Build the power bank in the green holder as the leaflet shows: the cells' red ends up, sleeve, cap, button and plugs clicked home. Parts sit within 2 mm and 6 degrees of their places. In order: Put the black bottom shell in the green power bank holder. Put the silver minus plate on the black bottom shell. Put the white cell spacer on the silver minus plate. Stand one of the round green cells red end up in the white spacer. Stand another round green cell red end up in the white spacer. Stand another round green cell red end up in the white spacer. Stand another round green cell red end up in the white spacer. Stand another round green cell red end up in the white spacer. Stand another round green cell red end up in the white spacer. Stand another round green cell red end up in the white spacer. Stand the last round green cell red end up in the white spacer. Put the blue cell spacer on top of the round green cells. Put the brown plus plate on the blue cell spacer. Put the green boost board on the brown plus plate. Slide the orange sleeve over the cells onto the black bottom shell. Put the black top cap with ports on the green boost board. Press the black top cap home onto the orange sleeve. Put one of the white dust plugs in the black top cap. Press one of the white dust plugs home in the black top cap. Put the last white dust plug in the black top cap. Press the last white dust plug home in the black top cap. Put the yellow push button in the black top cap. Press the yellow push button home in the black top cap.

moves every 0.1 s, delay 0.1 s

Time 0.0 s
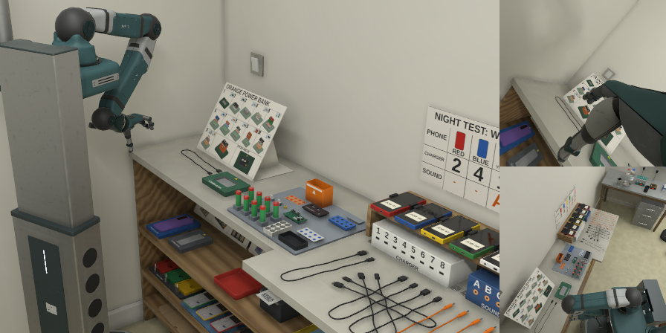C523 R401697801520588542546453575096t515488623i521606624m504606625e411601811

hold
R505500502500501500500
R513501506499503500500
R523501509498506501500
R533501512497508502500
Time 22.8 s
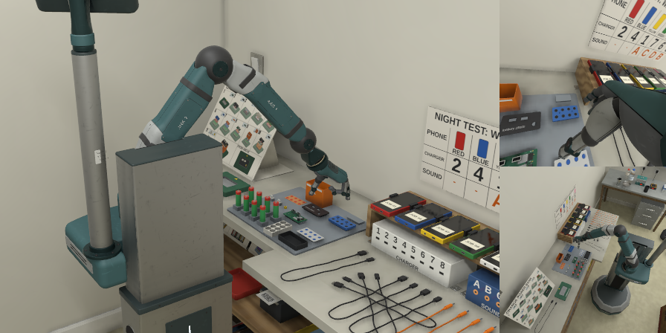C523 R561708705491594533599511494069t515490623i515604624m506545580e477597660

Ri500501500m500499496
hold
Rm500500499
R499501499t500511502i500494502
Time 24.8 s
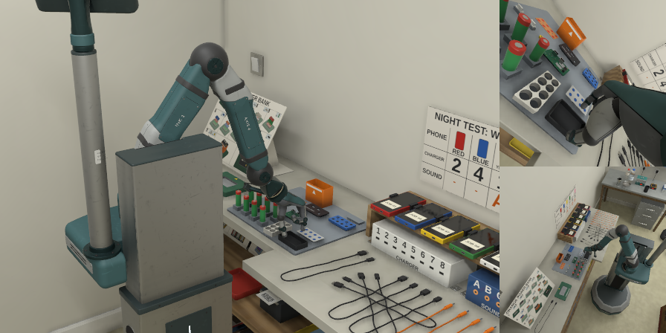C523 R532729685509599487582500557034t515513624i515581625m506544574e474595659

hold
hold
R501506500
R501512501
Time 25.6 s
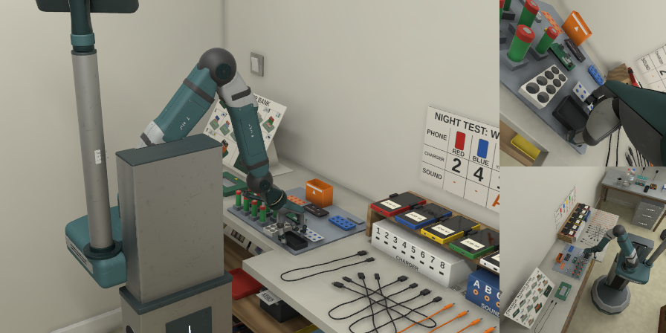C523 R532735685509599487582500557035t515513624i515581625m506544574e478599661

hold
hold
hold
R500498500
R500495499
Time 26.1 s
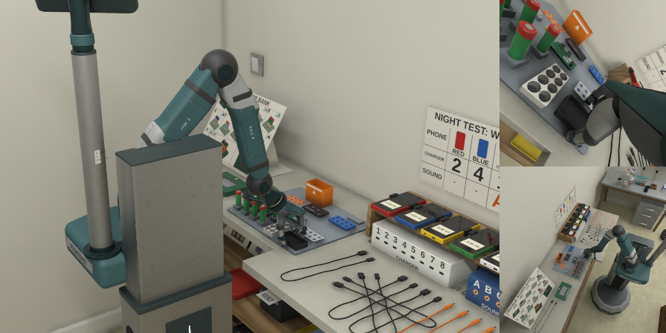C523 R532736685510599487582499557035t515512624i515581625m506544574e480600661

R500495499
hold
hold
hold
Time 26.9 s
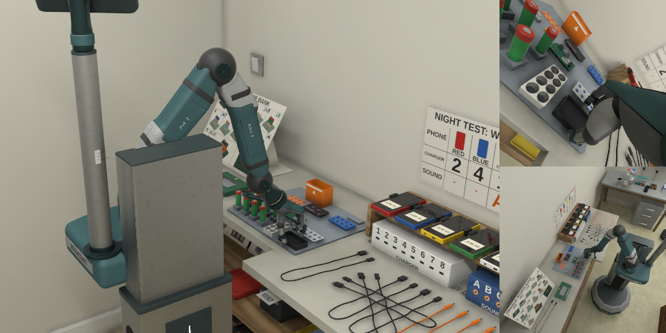C523 R532734685509599487582500557030t515516624i515578625m506544574e478599661

Rt500502500i500497500
Rt501507499i501492499m500500498
Rt501512498i501488498m500500497
Rt501513498i501487498m500500497
Rt501514498i501486498m500500497
Rm500500497
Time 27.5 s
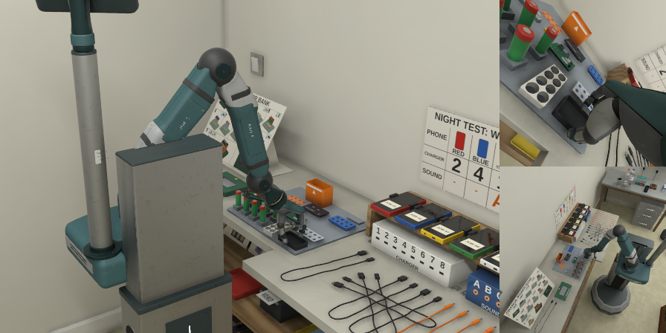C523 R532734685509599487582500557027t515518624i515576625m506544572e478599661

Rm500500497
Rm500500497
hold
R500496500m500500497
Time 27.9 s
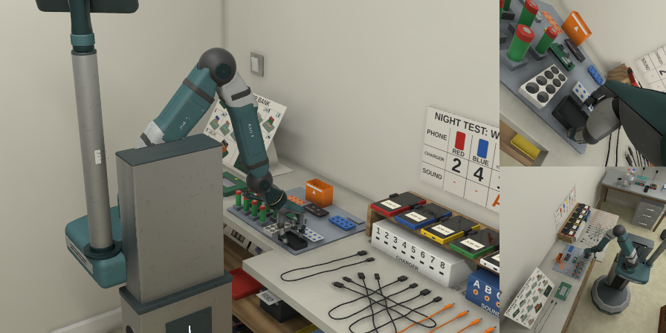C523 R532734685509599487582500557027t515518624i515575626m506544568e478599661

R500489501
R502479501m500500497
R505471502
R508465504
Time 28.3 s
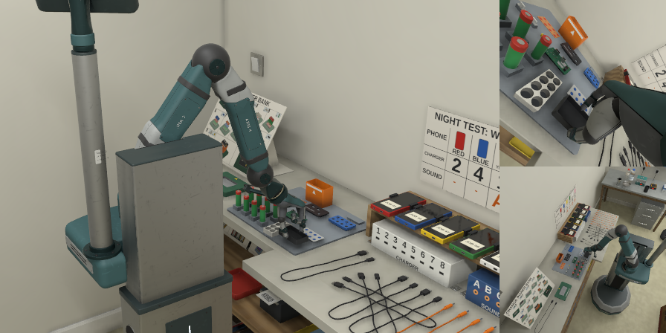C523 R533728685509599487582500557027t515518624i515575626m506544564e475596659

R510462505t500514498m500501499
R510465504
R507472503
R505482502
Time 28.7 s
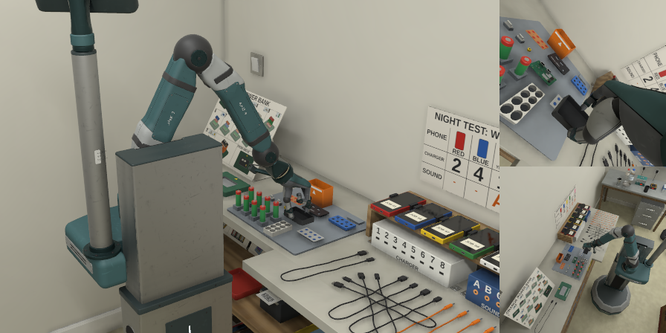C523 R537713687509599487582500557027t515518624i515575626m506545563e464589655

hold
hold
hold
B502500500
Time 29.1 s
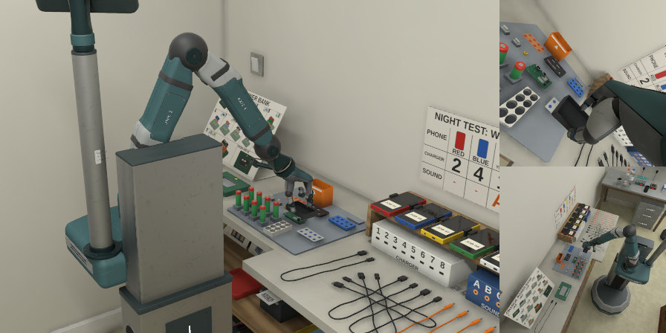C523 R538710687509599487582500557028t515518624i515575626m506545563e461588653

B508500500
B516500500
B525500500
B533500500
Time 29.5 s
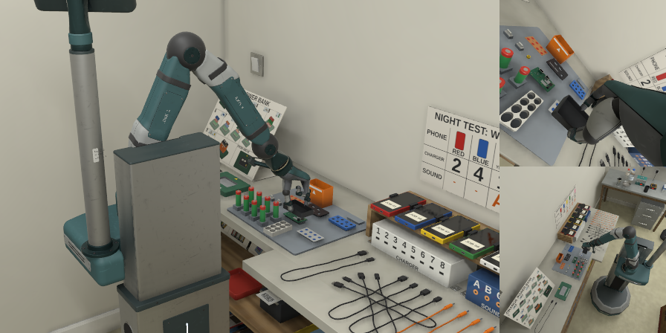C523 R535710691509599487582500557028t515518624i515575626m506545563e459588656

B541500499
B547500499
B554500499
B559500499
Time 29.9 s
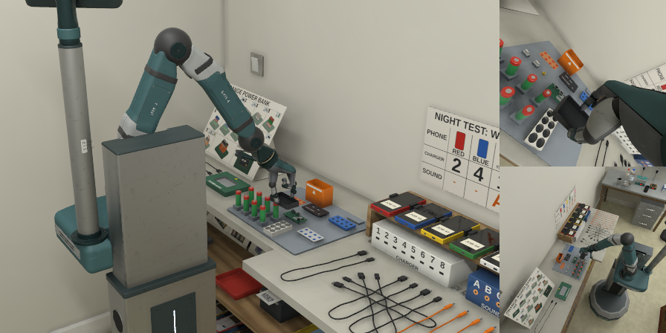C523 R525710706509599487582500557028t515518624i515575626m506545563e450588670

B564500499
B567500500
B569500500
B570500499
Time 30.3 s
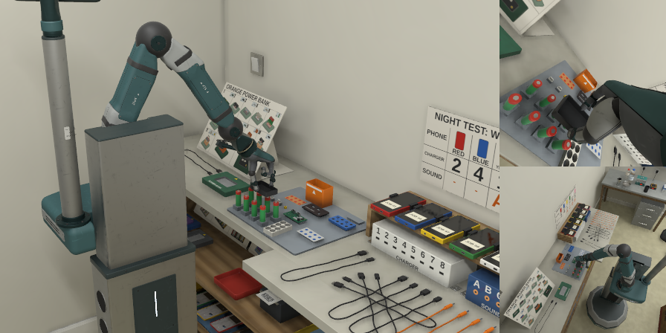C523 R509710729509599487582500557028t515518624i515575626m506545563e434588692

B571500499
B570500499
B567500499
B564500499
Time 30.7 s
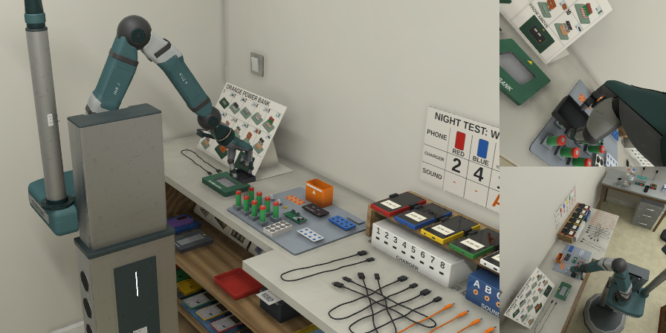C523 R492710754509599487582500557028t515518624i515575626m506545563e417588717

B560500499
B555500499
B549500500
B543500500
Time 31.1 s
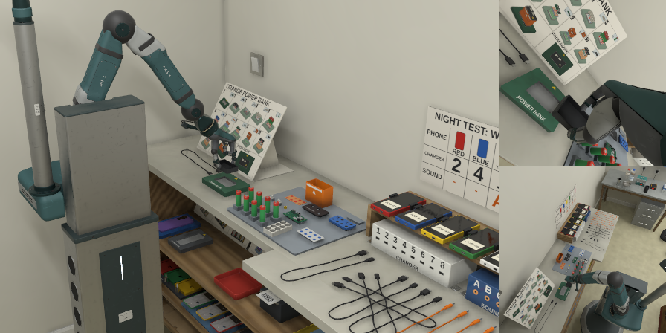C523 R477710774509599487583500556028t515518624i515575626m506545563e402588739

B535500500
B527500500
B518500500
B510500500
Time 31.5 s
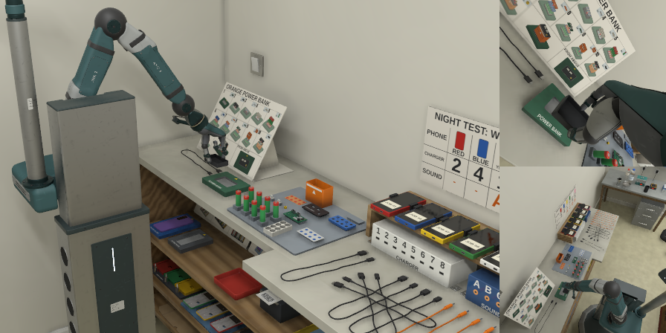C523 R469710786509599487583500556028t515518624i515575626m506545563e393588752

hold
hold
hold
hold
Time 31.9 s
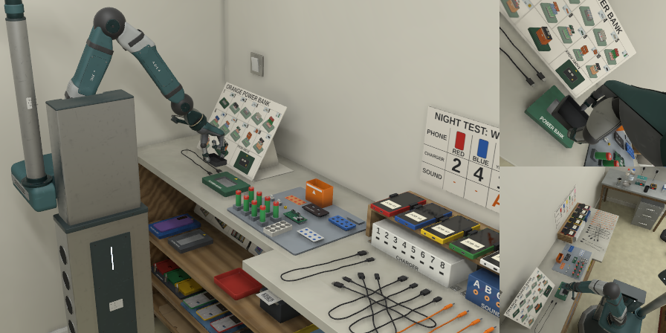C523 R469710787509599487583500556028t515518624i515575626m506545563e392588754

R506510504
R512521507
R518531510501500500500
R519536511
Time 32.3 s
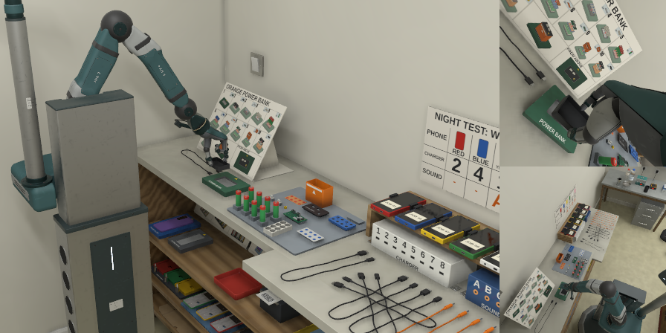C523 R472716789509599487583500556028t515518624i515575626m506545563e397590756

R514533508
R508525505
R503514502
hold
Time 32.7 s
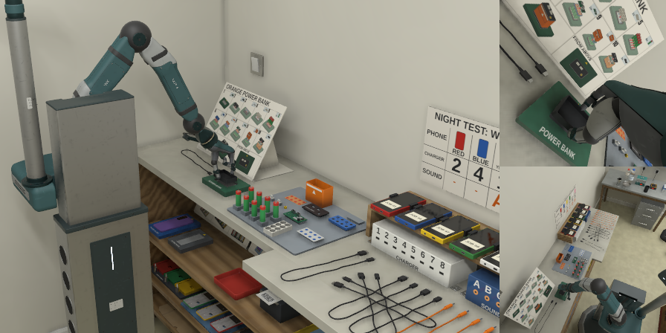C523 R477728792509599488583500556027t515518624i515575626m506545563e410599762

hold
hold
R501502499
R502504498499500499500
R501505498
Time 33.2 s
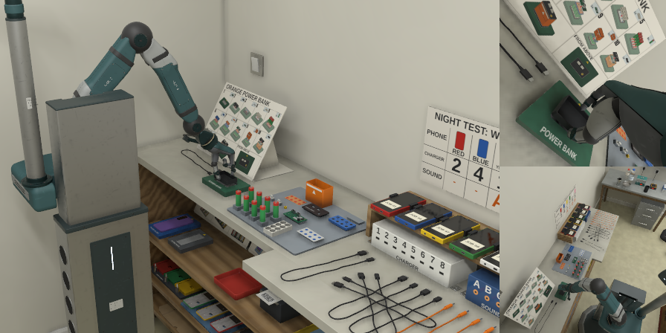C523 R478729792509599488583499556027t515518624i515575626m506545563e411600762

R500505499500500500500
R500503500500500500500
R500501500
hold
